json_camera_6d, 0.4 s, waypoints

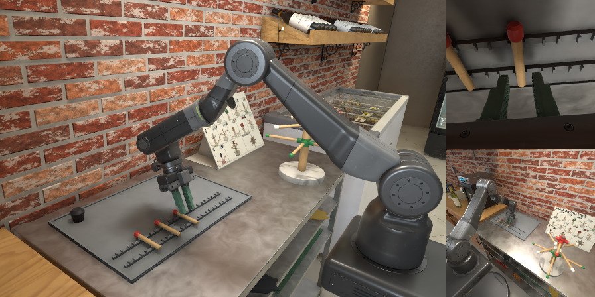R -112 181 985, 30 95 9, 59 -26 77, 26. Base. Camera 577, 5 -94 -35
{"arm": {"position": [-0.112, 0.181, 0.985], "rotation": [-0.751, 0.179, 0.635, 0.588, -0.256, 0.767], "gripper": 0.026}, "base": [0.000, 0.000, 0.000]}

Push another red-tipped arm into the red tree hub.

{"arm": {"position": [-0.113, 0.208, 0.996], "rotation": [-0.751, 0.179, 0.635, 0.588, -0.256, 0.767], "gripper": 0.026}, "base": [0.000, 0.000, 0.000]}
